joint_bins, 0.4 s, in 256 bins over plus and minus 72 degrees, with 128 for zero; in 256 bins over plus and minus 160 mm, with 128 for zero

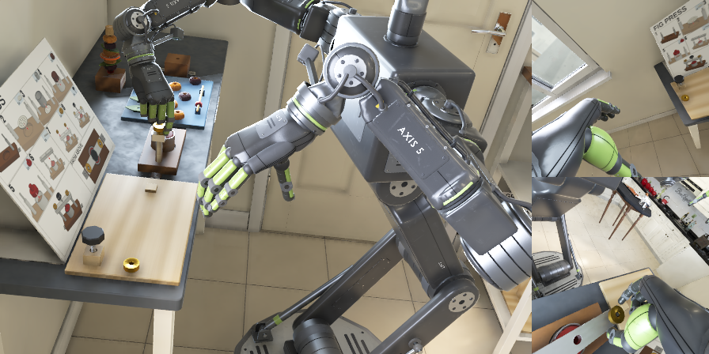R joints 102 48 -111 87 -43 72 97, 454 -194 121, -2 -1 -100, -34 94 0, 27, tips 14 18 124, 16 76 125, 7 44 67, -10 41 59, -22 41 53. L joints 99 79 -60 116 87 -94 36, 406 358 325, 0 0 -100, -100 0 0, 96, tips 15 12 123, 21 -106 124, 4 -106 125, -13 -107 122, -28 -104 102. Torso joints 433. Base. Camera 613 987 806, -28 -78 -56, -96 26 13

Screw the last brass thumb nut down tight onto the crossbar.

123 102 133 103 120 177 64 69 128 129 128 128 127 128 128 127 132 128 128 130 129 127 131 128 128 128 128 128 128 128 255 128 128 128 128 128 128 128 128 128 128 128 128 128 128 128 128 128 128 128
